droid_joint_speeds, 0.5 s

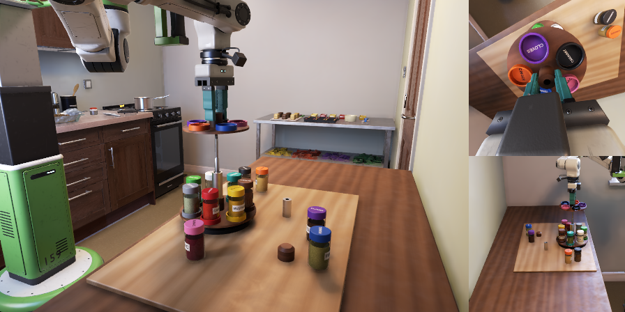R joints 58 105 -90 126 -77 81 80, 654 26 296, 0 0 -100, 23 97 0, 33. Torso joints 482. Base. Camera 1017 -684 386, -39 89 -24, 92 40 -1

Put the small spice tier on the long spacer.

[-0.06, -0.14, -0.24, 0.02, -0.26, -0.11, 0.07, 0.76, 0.000, 0.000, 0.000, 0.000]
